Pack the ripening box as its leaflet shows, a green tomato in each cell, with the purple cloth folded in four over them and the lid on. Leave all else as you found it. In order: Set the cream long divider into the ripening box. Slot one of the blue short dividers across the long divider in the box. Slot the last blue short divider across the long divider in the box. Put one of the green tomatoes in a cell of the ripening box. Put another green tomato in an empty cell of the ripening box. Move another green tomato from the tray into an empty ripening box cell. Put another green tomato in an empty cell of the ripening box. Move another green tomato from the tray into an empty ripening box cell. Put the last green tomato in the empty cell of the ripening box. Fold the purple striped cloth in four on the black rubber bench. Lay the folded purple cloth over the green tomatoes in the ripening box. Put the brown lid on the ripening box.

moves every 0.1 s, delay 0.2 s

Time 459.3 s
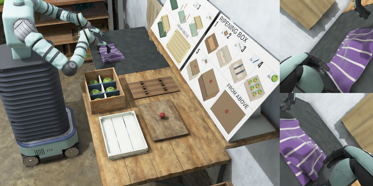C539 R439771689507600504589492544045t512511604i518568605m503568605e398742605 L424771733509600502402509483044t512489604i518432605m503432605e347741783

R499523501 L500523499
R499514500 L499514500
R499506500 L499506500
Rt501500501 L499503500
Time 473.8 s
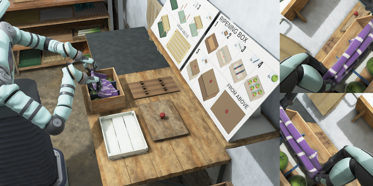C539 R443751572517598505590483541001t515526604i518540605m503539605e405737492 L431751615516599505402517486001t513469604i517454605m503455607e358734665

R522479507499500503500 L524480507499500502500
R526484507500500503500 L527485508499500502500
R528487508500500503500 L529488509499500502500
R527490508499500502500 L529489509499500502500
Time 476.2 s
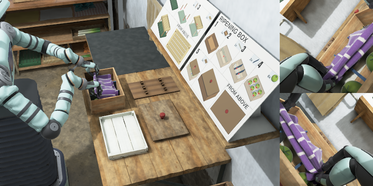C539 R442761572525597507588474540001t515526604i518540605m503539605e397745488 L432761616525597507404525487003t513469604i517453605m503453607e350741665

Lt499505500i500496500m500495500
Li500496500m500495500
Li500496500m500495499
Li500496500
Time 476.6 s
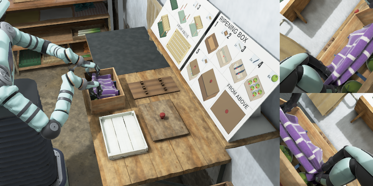C539 R442761572525597507588474540001t515526604i518540605m503539605e397745488 L432761616525597507404525487020t510480604i517448606m503447606e351741665

Li500495500
Li501495500
Li501494500
Li501494500
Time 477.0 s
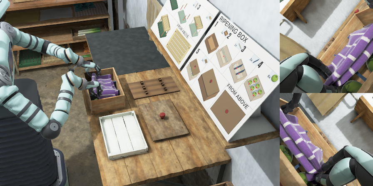C539 R442761572525597507588474540001t515526604i518540605m503539605e397745488 L432761616525597507404525487025t510481605i517443605m503443605e351741665

Li500493500
Rt497501499i499499499m500505500 Li500494500
Rt495492500i499504501
Rm501505500
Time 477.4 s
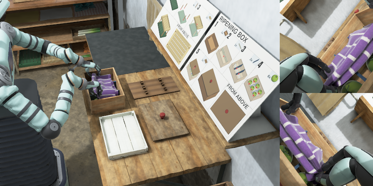C539 R442761572525597507588474540001t515526604i518540605m503539605e397745488 L432761616525597507404525487029t510481605i518436605m503443605e351741665

Ri500504501m501505500 Li500499500
Rt499498500i500504501m501505500
Ri500504501m500505500
Ri500504501m500505500
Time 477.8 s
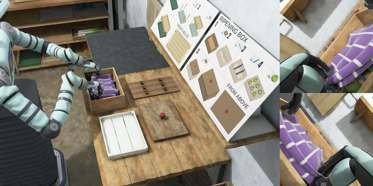C539 R442761572525597507588474540013t510519604i517544606m503545605e397745488 L432761616525597507404525487030t510481605i518433605m503443605e351741665

Ri500504501m500505500
Ri500504500m500506500
Ri500504500m500506500
Ri500505500
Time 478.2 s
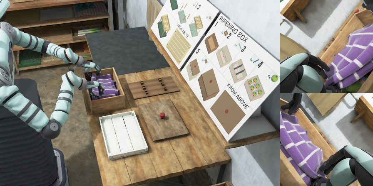C539 R442761572525597507588474540018t510519604i517549607m504551605e397745488 L432761616525597507404525487030t510481605i518433605m503443605e351741665

hold
Ri500505500m500501501
R498497499i500504500
R495492498i500504500e503497498 L495493499
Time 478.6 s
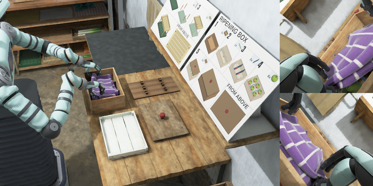C539 R442761572525597507588474540023t510519604i517554607m504556605e397745488 L432761616525597507404525487030t510481605i518433605m503443605e351741665

R491487497i500504500 L491487497
R486486497i500504499 L487486496
R484486496i500504499 L485486496
R485481495i501504499 L485484496
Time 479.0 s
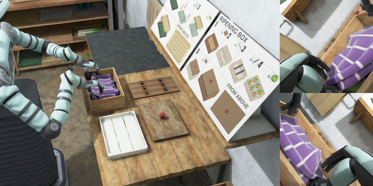C539 R439758571525597507588474540026t510519604i517559607m504557606e397744488 L430758615525597507404526487030t510481605i518433605m503443605e350741665

R489475496i501505499 L487479497e504497500
R499469495499498502500i501506499 L493472501500501501500e509491502
R511467491498496504500i500505500 L499468508500502503500e511485506
R525472484497493508500 L503470522499506508500e506477516
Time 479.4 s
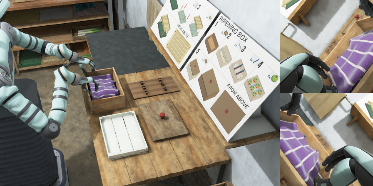C539 R434749569524597507588475541029t510519604i518564605m504557606e399744489 L424750614525597507404525487030t510481605i518433605m503443605e351740665

R535480477495491511500 L504476535498509512500
R536483476495491512500 L504481538497510513500
R531486479496491510500 L504485534497509512500
R522489484498493507500 L502489525498507508500
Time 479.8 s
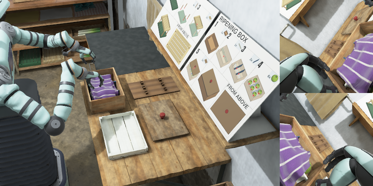C539 R446739561511599503585489551031t510519604i518568605m504557606e406732483 L426739625512599503401512497030t510481605i518433605m503443605e352729674

R514493489499496505500 L501493516499505505500
R506496494 L500496508
R501498498499500500500
hold
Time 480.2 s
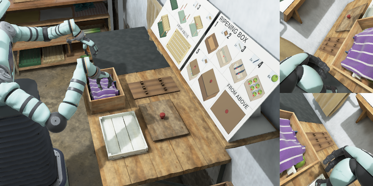C539 R455735555500600501581500559031t510519604i518568605m504557606e408726482 L427735635501600500400501507030t510481605i518433605m503443605e350724678

hold
R504500490500503500500t502493501i500499500m500510500 L500500497t502501500i500507500m500496500
R510501479500506500500t502491501i500501500m500512500 L501501493500501500500
R516502468500509500500t502492500 L502501490500502500500t502501500
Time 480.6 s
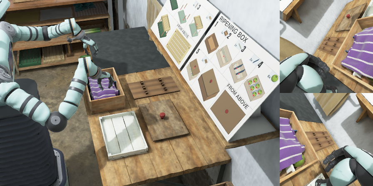C539 R455735554500600500581500559031t510519604i518568605m504557606e408726481 L427735635501600500400501507030t510481605i518433605m503443605e351724678

R520503459500512500500e491502483 L503502488500503500500
R522504455500513500500e490503483 L505504485501503500500
R523504455500513499500e491500484 L506505482501504500500
R523503456499513499500e492498486 L506505482500504500500
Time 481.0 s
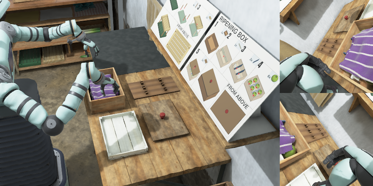C539 R463737539499600501589500546045t512511605i518568605m503568606e404726473 L428737631500600500400500510030t512482605i518439605m503439605e354725675

R523503456499513500500e494497489 L506505481499504500500
R522503456500513500500e495497490 L505505482500504500500
R522503456500513499500e496497492 L505504485500503500500
R523504455499513499500e498497494 L504503487500503500500
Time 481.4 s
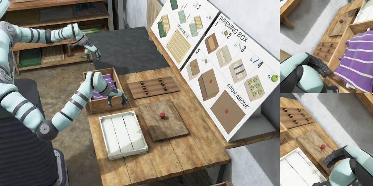C539 R474739519499600501596501527046t512510604i518569605m503568606e401725467 L431740622500600500401500516030t512482605i518440605m503439605e358727670

R522503456499513499500 L503503488
R520502461499512499500 L502503491500502500500
R518501466499510499500 L502501493
R513501476499508500500 L501500495
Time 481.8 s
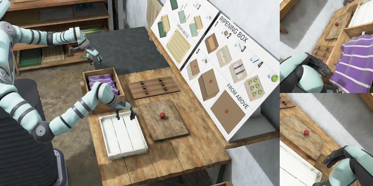C539 R486742497500600500600500506046t512510604i518569605m503569606e400723464 L434742616499600501402499520030t512482605i518440605m503439605e361728667

R507500485500505500500 L500500497500501499500
R502499493
R499498499499501499500
R499497501
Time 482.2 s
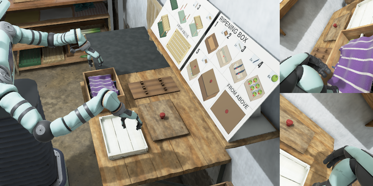C539 R490743489499600501600501498046t512510604i518569605m503569606e401722464 L435743614500600501402500522030t512482605i518440605m503439605e362729665

hold
hold
L499498500
R498498502
hold
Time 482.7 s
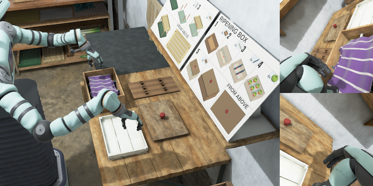C539 R490743489500600500600500497046t512510604i518569605m503569606e401722464 L435743614500600501402500521030t512482605i518440605m503439605e362729665

R498498502
hold
hold
hold
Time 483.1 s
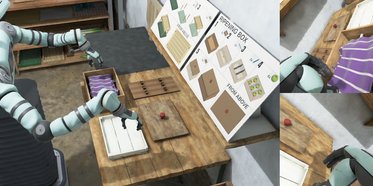C539 R490743490500600500600500497046t512510604i518569605m503569606e401722464 L435743614500600501402500521030t512482605i518440605m503439605e362729665

B502500505
B507501518
B514502535
B519502550
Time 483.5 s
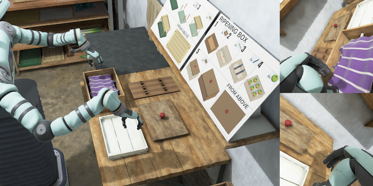C539 R492742494500600500600500500046t512510604i518569605m503569606e404722467 L434742617500600501402500519030t512482605i518440605m503439605e361729667

B523503558
B523503559
B521503553
L495497498500500500500 B516502541
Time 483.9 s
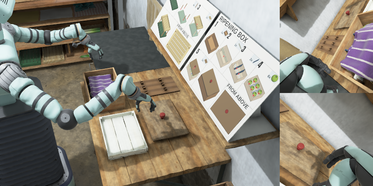C539 R510743529500600500599500516046t512510604i518569605m503569606e427722487 L432743641500600500400500503030t512482605i518440605m503439605e351729677

B508501523
L497497498
hold
hold
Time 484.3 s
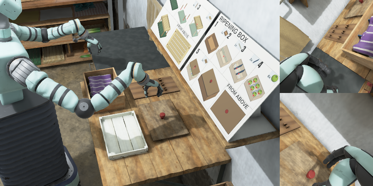C539 R515743547500600499597500524046t512510604i518569605m503569606e436722498 L429743652500600500400500494030t512482605i518440605m503439605e345729682

hold
hold
hold
R498497500
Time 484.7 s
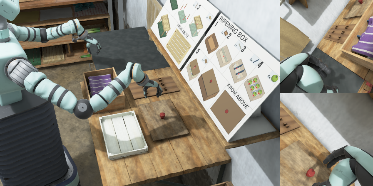C539 R515743546500600500597500524046t512510604i518569605m503569606e436722498 L429743652500600500400500495030t512482605i518440605m503439605e345729681

hold
hold
hold
R507500500 L499501501
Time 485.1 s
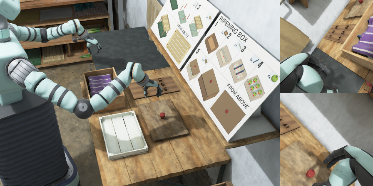C539 R515743546500600500597500524046t512510604i518569605m503569606e436722498 L429743651500600501400500495030t512482605i518440605m503439605e345729681

R517502499 L499503501
R526507498 L499505501
R530512497 L498506501
R524518497 L498505500
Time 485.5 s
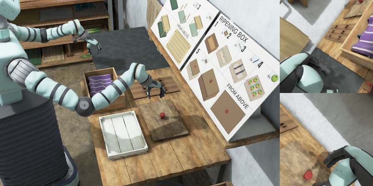C539 R522745545500600500597500524046t512510604i518569605m503569606e439720503 L429745652500600500400500495030t512482605i518440605m503439605e345730681

R514521498 L498504500
R506518499 L498503500
R501512500 L498502500
R498505500
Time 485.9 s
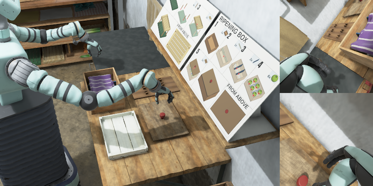C539 R530754544500600500597500524046t512510604i518569605m503569606e441720509 L429747652500600500400500495030t512482605i518440605m503439605e344731681

R498500500
hold
hold
hold
hold
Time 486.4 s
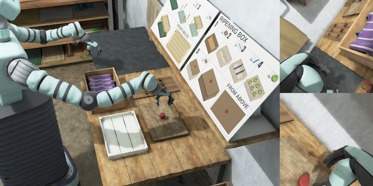C539 R530755545500600500597500524046t512510604i518569605m503569606e440720509 L429748652500600500400500495030t512482605i518440605m503439605e343731681

L498499501
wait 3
R498506500
R498516500
R499524500
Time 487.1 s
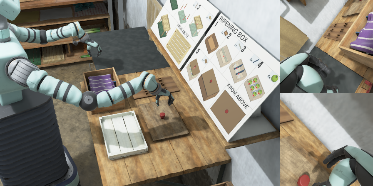C539 R530756544500600500597500524046t512510604i518569605m503569606e440721509 L428748652500600500400500495030t512482605i518440605m503439605e343732681

R499529500501500500500
R498528500
R498523500500500500500
R498516500
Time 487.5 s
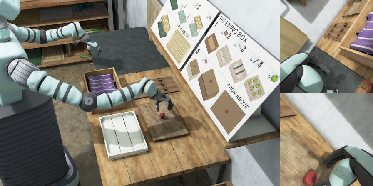C539 R530768544500600500597500524046t512510604i518569605m503569606e439725512 L428748652500600500400500495030t512482605i518440605m503439605e343732681

R498510500
R498504500
R498500500
hold
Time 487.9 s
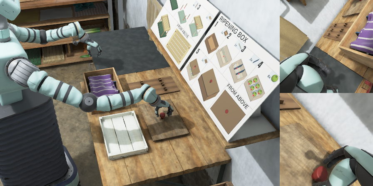C539 R530775544500600500597500524046t512510604i518569605m503569606e439726513 L428748652500600500400500495030t512482605i518440605m503439605e343732681

hold
Rt500504500i500497500m500497500
Rt500506500i500495500m500494500
Ri500495500
Rt500505500i500495500m500494500
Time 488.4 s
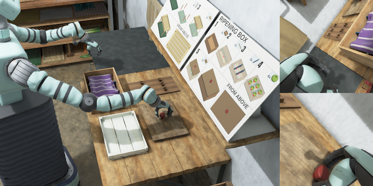C539 R530776544500600500597500524041t512513604i518566605m504566606e439726513 L428748652500600500400500495030t512482605i518440605m503439605e343732681

Rt500504500i500495500m500494500
Rt500504500i500495500m500494500
Rt500504500i500495500m500494500
Rt500499500i500495500m500494500
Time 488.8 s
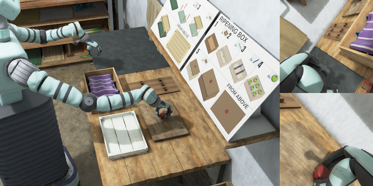C539 R530775544500600500597500524030t512517605i518560605m504559606e439726513 L428748652500600500400500495030t512482605i518440605m503439605e343732681

Ri500494500m500494500
Rt500501500i500499500m500499500
Rt501510499i500497499m500499499
Rt501517497i500495498m500498498
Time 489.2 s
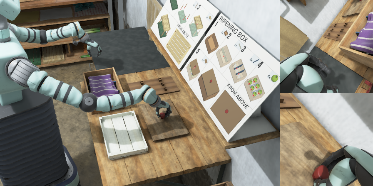C539 R531775544500600500597500524026t512516605i518556606m504553606e439726513 L428748652500600500400500495030t512482605i518440605m503439605e343732681

Rt502519495i500491497m500496498
Ri499490497m500495498
Rt501517495i499487496m500493497
hold
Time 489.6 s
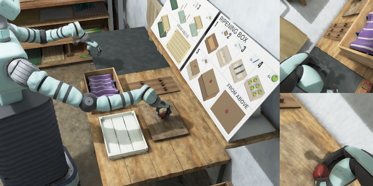C539 R530776544500600500597500524022t513521604i518557605m503554605e439726513 L428748652500600500400500495030t512482605i518440605m503439605e343732681

Rm501493498
R498495500t502518495
R498485500i499487496
R498472500
R498458500
R498447501
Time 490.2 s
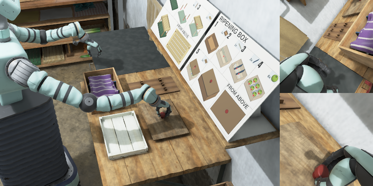C539 R531772544500600500597500524022t513521604i518556605m504553605e439725512 L429748652500600500400500495030t512482605i518440605m503439605e343732681

R496442502
R491445504
R477462513
R462478523
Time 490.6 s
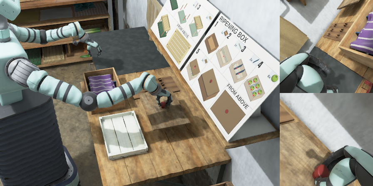C539 R530750545500600500597500524022t513520604i518556605m504553605e441719508 L428748652500600500400500495030t512482605i518440605m503439605e343732681

R454491527
R452497528
R451500530e493512495
R451500530
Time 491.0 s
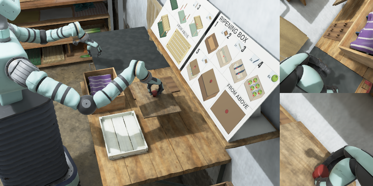C539 R514743554501600500597499524022t513520604i518556605m504553605e437725503 L428748652500600500400500495030t512482605i518440605m503439605e343732681

R451500529500499501500
R451500529
R451500530
R451500530
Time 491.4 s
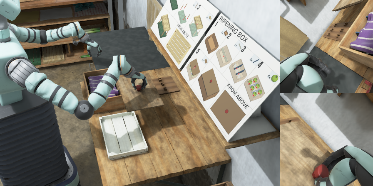C539 R493743567501600500597499524022t513520604i518556605m504553605e434729502 L428748652500600500400500495030t512482605i518440605m503439605e343732681

R451500529
R451500529
R451500530
R452500529e500508528
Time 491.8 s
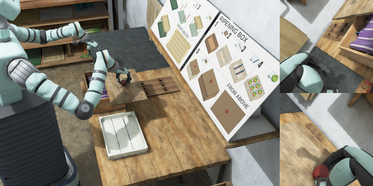C539 R472744579501600500597499524022t513520604i518556605m504553605e434733509 L428748652500600500400500495030t512482605i518440605m503439605e343732681

R455499527e501504528
R459499525501499501500e509488521 L499498500
R470499518e514479513
R481499510e512480508
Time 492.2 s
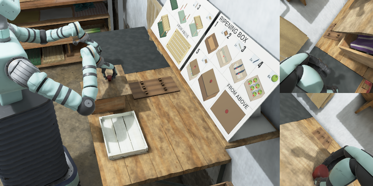C539 R453745592500600500597500525022t513520604i518556605m504553605e436732519 L428748652500600500400500495030t512482605i518440605m503439605e343731681

R490498504t500518495
hold
hold
R499498500
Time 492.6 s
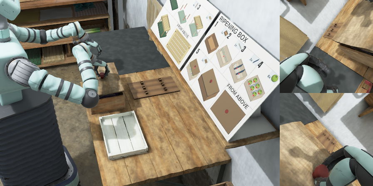C539 R446745596500600501597500525022t513520604i518556605m504553605e439727521 L429748652500600500400500495030t512482605i518440605m503439605e343731681

R499498500499500500500
R499500499498499500500e501497501
R499503498497499499500e502495500
R498504498497499499500e503494500
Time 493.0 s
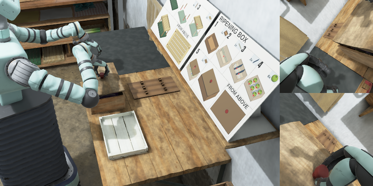C539 R446746596500600499597501526022t512520604i518556605m504553606e440726521 L428748652500600500400500495030t512482605i518440605m503439605e343731681

R498503498497499499500e503494500
R499504499e500499500
R499505500
R499505500
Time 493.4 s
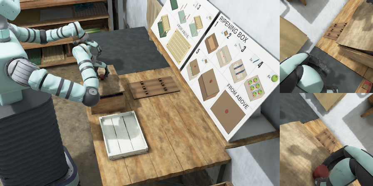C539 R446748595501600495596500527022t512520604i518556605m504553606e440724521 L428748652500600500400500495030t512482605i518440605m503439605e343731681

R499504500
R498502502
R497500503
R497498504
